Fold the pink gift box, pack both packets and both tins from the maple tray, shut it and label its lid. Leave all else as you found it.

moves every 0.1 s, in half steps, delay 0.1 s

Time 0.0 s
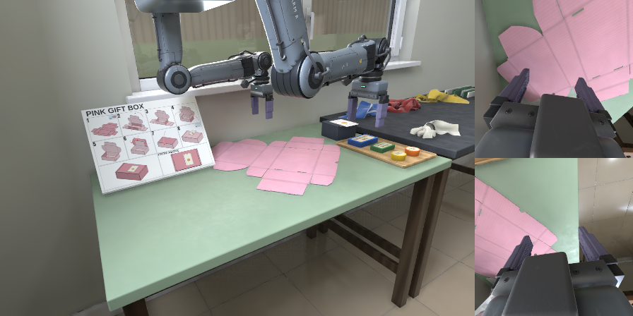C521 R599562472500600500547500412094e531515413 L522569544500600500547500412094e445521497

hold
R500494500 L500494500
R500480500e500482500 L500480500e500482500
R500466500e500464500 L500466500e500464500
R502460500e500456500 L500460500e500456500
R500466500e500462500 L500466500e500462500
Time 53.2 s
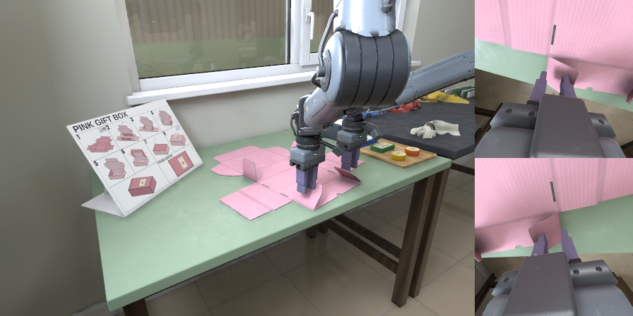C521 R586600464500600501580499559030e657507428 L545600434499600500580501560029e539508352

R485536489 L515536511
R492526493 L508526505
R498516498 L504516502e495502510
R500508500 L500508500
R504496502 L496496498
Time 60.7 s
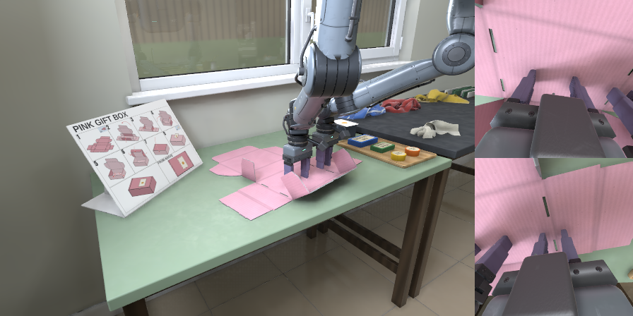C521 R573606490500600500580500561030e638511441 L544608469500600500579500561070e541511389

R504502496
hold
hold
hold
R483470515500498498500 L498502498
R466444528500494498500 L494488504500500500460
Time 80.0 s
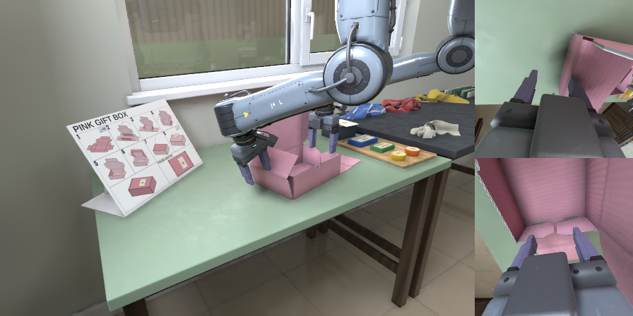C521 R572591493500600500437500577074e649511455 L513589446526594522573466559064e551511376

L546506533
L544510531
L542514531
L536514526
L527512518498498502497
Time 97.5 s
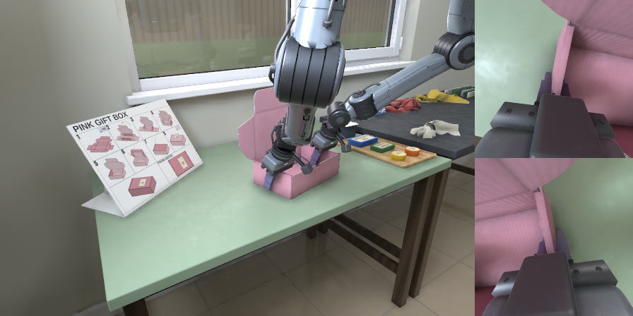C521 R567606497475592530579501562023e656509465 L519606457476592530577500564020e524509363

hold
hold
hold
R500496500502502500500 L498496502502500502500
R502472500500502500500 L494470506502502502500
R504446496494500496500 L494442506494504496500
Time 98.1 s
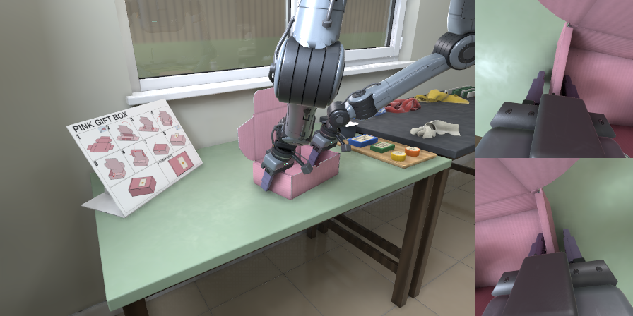C521 R567605497476592531579500561038e658509465 L519605457475592530577500563038e523509362

R504422494487498489500 L498422504487504489500
R505408492483500485500 L500414500483502487500
R515408491479500483500 L501414488479500485500
R531424490479500485528 L496422476481500485500
R562462498487500489500 L473448458
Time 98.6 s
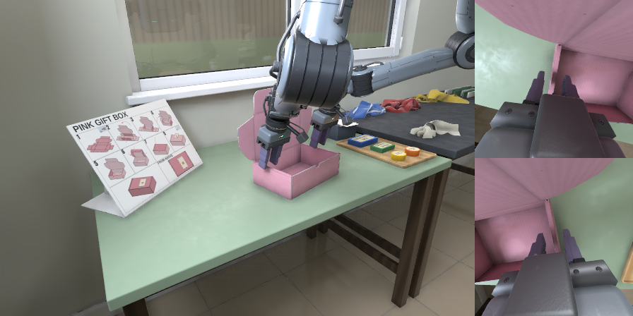C521 R570582495486598517579500561038e660509455 L518583456486597518579500562038e530509357

R588498504 L452476445502500502500
R600516507 L438490438508500507500
R602518509 L432492437509500509500
R602518511 L430492437509500509500
R602518511 L438492442510500507500e504478446
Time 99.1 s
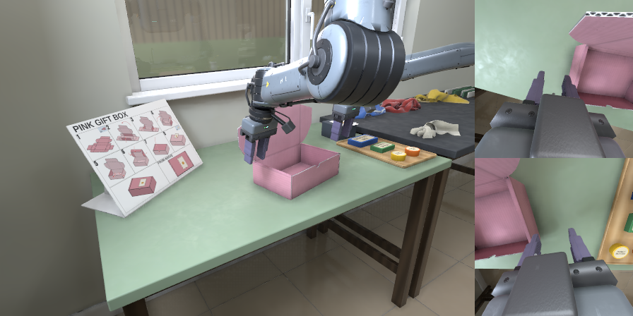C521 R594582497490599513579500561066e674504442 L503576440483596521579500561038e535504342

R602518511e550474471 L462496465506500504500e498486468
R602518511
R603518513 L502502502
R602518509
R600518507
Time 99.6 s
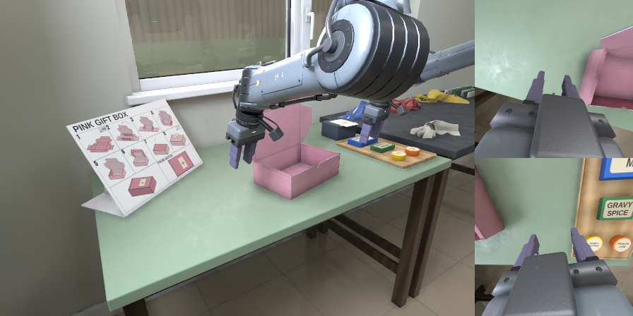C521 R622587500490599513579500562066e687497435 L497575434481595525579500561038e535502338

R602518511
R602518511
R592516508
R554508506
hold
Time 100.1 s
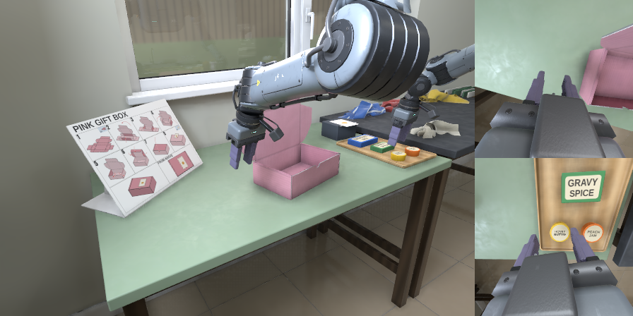C521 R648592502490599513579500561066e695490434 L497576434481595524579500561038e535502338

hold
hold
hold
hold
L500500502
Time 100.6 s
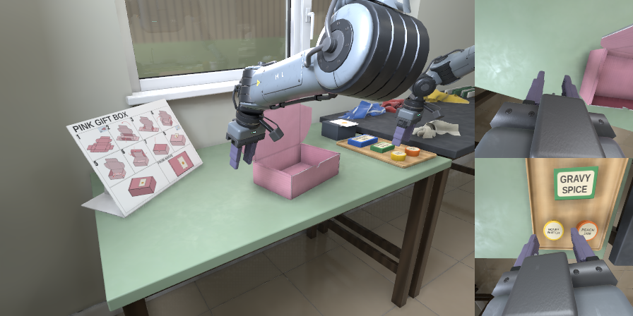C521 R649592502490599513579500561066e695490434 L497575434481595524579500561038e535502338

R498500500 L500500504
hold
hold
hold
R498530500500500500497
R496558500
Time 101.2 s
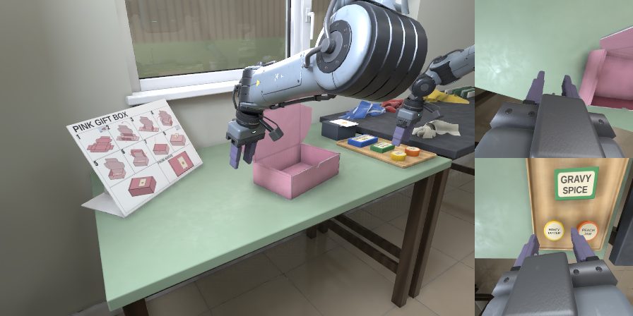C521 R648592502490599513579500561066e695491435 L497575435481595524579500561038e535502338

R494562500
R498550500
R502530500500500500497
R500512500
R500502500500500500497
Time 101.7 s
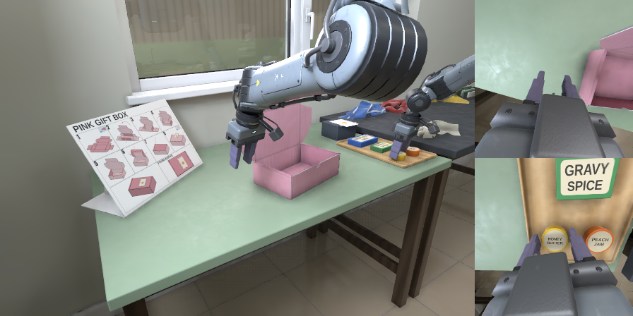C521 R648605502490599513579500561060e691495438 L497575435481595524579500561038e535502338

R500500500
R500500500500500500497
hold
R500500500500500500497
hold
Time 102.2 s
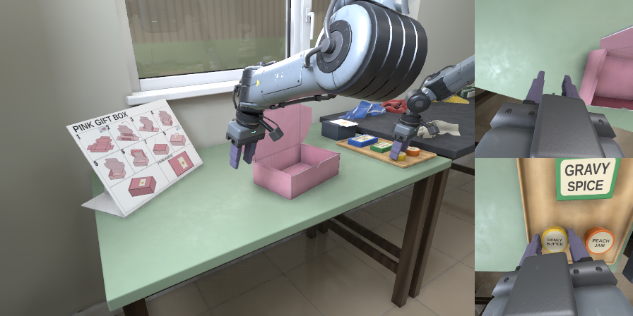C521 R648605502490599513579500561051e691495438 L497575435481595524579500561038e535502338

R500500500500500500497
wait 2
R500494500
R496460500
R486428501
R458434503
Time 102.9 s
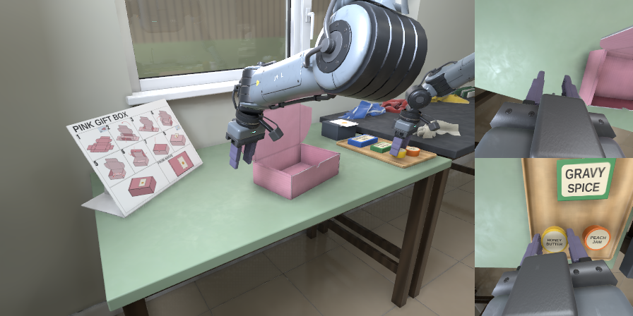C521 R646597502490599513579500561051e693493435 L497575435481595524579500561038e535502338

R426456503
R404472504
R400478503
R400480503
R400480503
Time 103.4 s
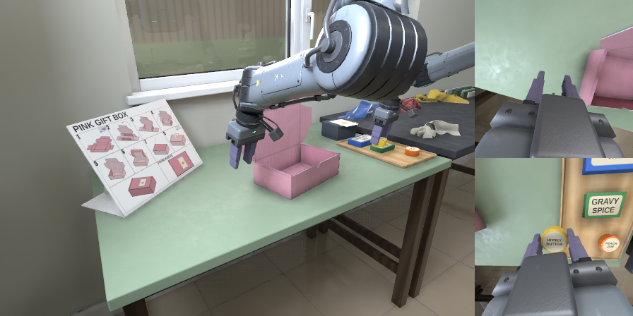C521 R625589503490599513579500561051e686498437 L497575435481595524579500561038e535502338

R400480503
R400480503
R400480503
R400480501
R402482493
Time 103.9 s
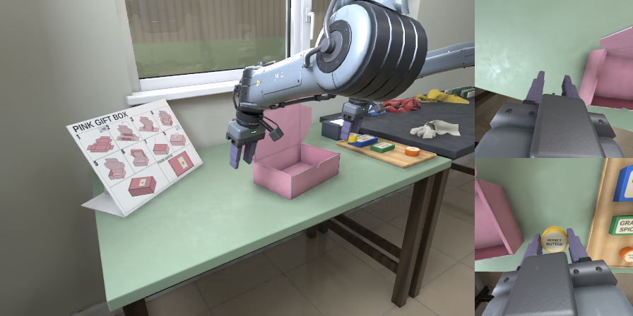C521 R594583504490599513579500561051e669507445 L497575435481595524579500561038e535502338

R403488483
R404494471
R406496464
R409498458
R409500454
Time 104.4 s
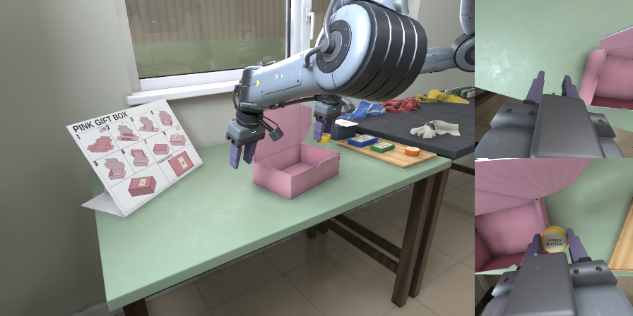C521 R568581496490599513579500561051e656510456 L497575435481595524579500561038e534502338

R409502454
R409500454
R409500454
R415500456
R448500474
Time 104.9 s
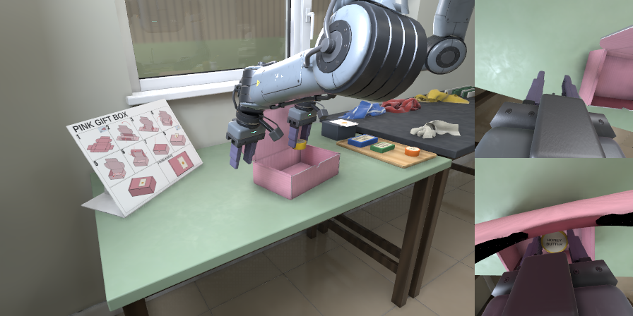C521 R543582483490599513579500561051e637511461 L497575435481595524579500561038e534502338

R483500491
R502500500
hold
R498506502
R496538506500498500500
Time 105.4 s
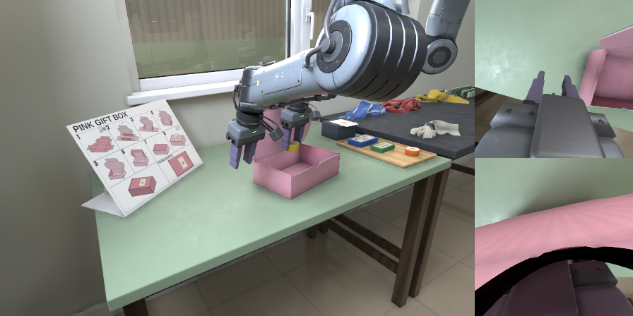C521 R541582482490599513579500561051e635511462 L497575435481595524579500561038e535502338

R493574510500496500500
R491588509
R491584511e459492515
R493564508
R498542504502500500508 L500500500
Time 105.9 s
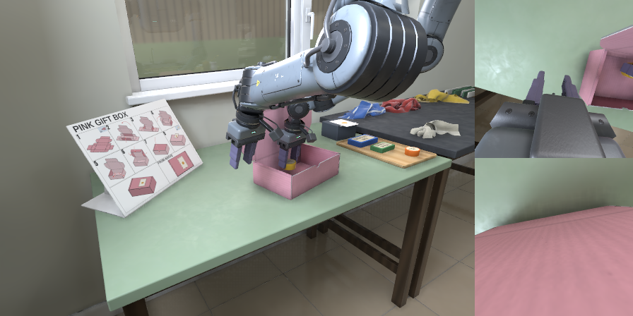C521 R539603485490599513578500563051e625509464 L497575435481595524579500561038e535502338

R500522498
hold
hold
hold
hold
R504454494
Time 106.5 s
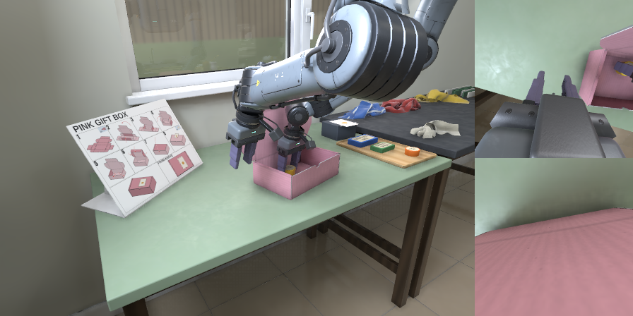C521 R539606485490599514578500563059e624509464 L497575435481595524579500561038e535502338

R509408491
R517396491
R522408495
R545436513
R572468533
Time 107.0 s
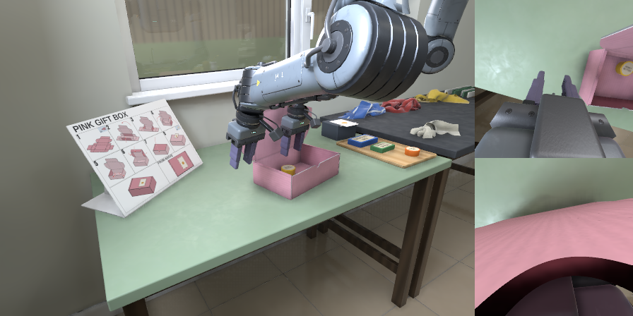C521 R542585483489598514578500563059e635511463 L497576435481595524579500561038e535502338

R591490544
R597498549
R599500549
R599500549
R597502547
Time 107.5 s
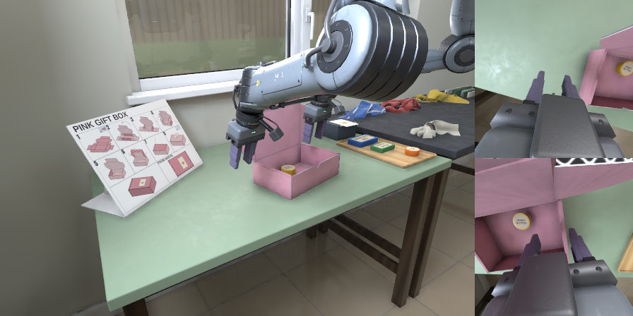C521 R568581496489599513578500563059e658510455 L497575435481595524579500561038e535502338

R597504543500500500507
R602506535e545488461
R605508525e545486463
R605512519e545482463
R605514511e543480463
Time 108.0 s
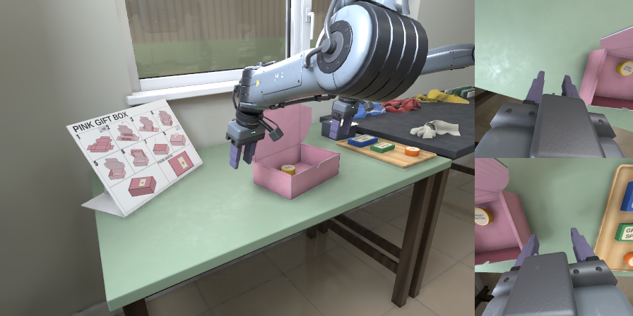C521 R596582505489599513578500563066e671506443 L497575435481595525579500561038e535503338

R608514509e542478467
R608514509e542478475
R608514509
R607514511
R607514511
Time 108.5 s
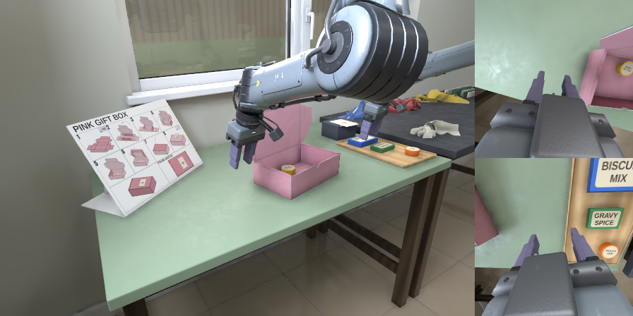C521 R623586508489598513578500563066e680501437 L497575435481595524579500561038e535503338

R606514509
R608516509
R608516509
R607514511
R600512511
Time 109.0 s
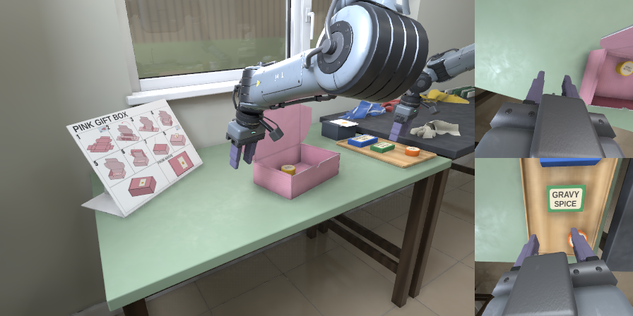C521 R656590511489598513578500563066e693493436 L497575435481595524579500561038e535503338

R562506506
R520502501
hold
hold
R502510500500512500500
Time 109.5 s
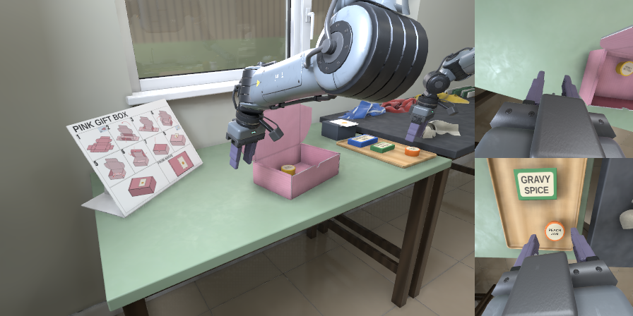C521 R666592512489598513578500563066e696491436 L497575435481595524579500561038e535503338

R502520498500524500500
R500530498500524500500
R502536500500518500500
R502546502500510500500
R502550500500504500497
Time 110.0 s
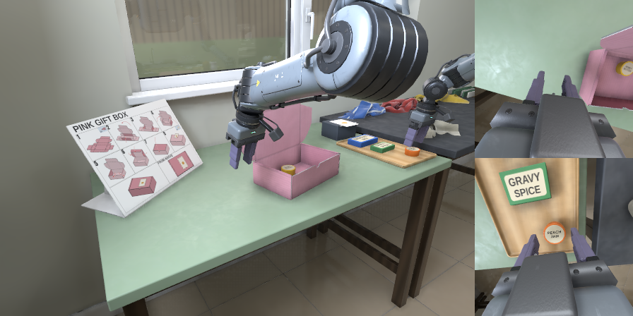C521 R667599512491599515587500549066e691495436 L497575435481595524579500561038e535503338

R500534500
R500514500
hold
R500500500500500498497
hold
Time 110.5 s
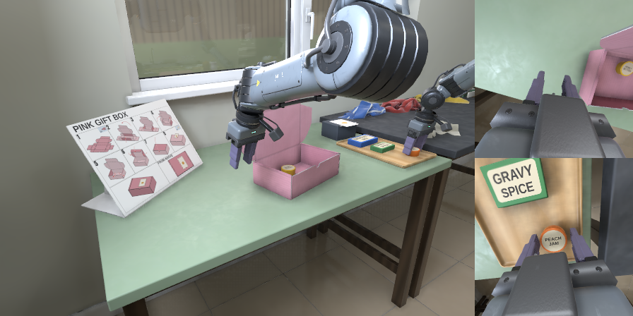C521 R667605512492599515588500548060e689496438 L497575435481595524579500561038e535503338

R500500498500500500497
hold
R500500500500500500497
hold
R500500502500500500497
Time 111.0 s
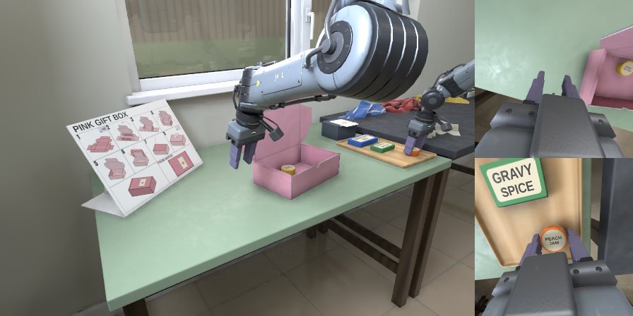C521 R667605512492599515588500548054e689496437 L497575435481595524579500561038e535503338

R500500500
R500500500500500500497
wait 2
R500500500500500500497
hold
R500496500
R494462500
